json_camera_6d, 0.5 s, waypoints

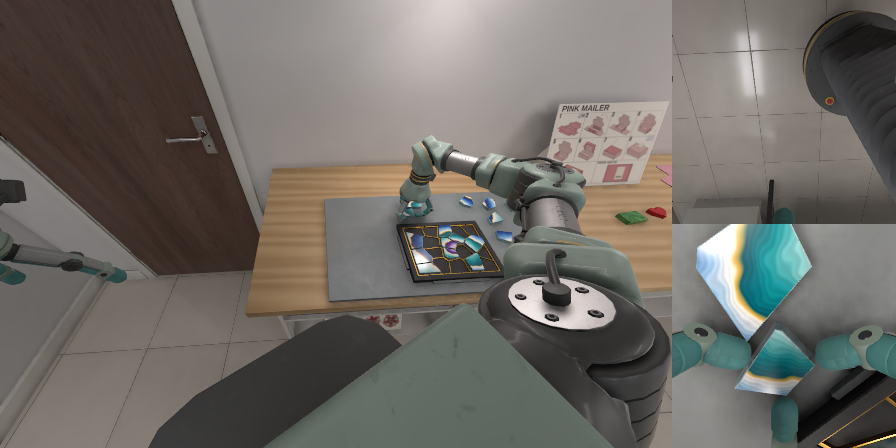R 250 -34 823, 0 67 75, 23 73 -65, 44, tips 0 -30 132, 26 15 133, -26 15 133. L -380 103 303, 0 67 75, 86 -38 34, 142, tips 0 82 147, 71 -41 147, -71 -41 147. Base. Head -31 48. Camera 612, 0 -67 -75
{"right": {"position": [0.250, -0.034, 0.823], "rotation": [0.972, -0.173, 0.157, 0.234, 0.725, -0.648], "gripper": 0.044, "thumb": [0.000, -0.030, 0.132], "index": [0.026, 0.015, 0.133], "middle": [-0.026, 0.015, 0.133]}, "left": {"position": [-0.380, 0.103, 0.303], "rotation": [-0.515, -0.639, 0.572, 0.857, -0.384, 0.343], "gripper": 0.142, "thumb": [0.000, 0.082, 0.147], "index": [0.071, -0.041, 0.147], "middle": [-0.071, -0.041, 0.147]}, "base": [0.000, 0.000, 0.000], "head": [-0.539, 0.839]}

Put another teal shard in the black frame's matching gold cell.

{"right": {"position": [0.250, -0.034, 0.824], "rotation": [0.972, -0.174, 0.157, 0.234, 0.726, -0.647], "gripper": 0.019, "thumb": [0.000, -0.024, 0.132], "index": [0.018, 0.011, 0.131], "middle": [-0.018, 0.011, 0.131]}, "left": {"position": [-0.380, 0.104, 0.303], "rotation": [-0.515, -0.639, 0.572, 0.857, -0.385, 0.342], "gripper": 0.142, "thumb": [0.000, 0.082, 0.147], "index": [0.071, -0.041, 0.147], "middle": [-0.071, -0.041, 0.147]}, "base": [0.000, 0.000, 0.000], "head": [-0.537, 0.838]}
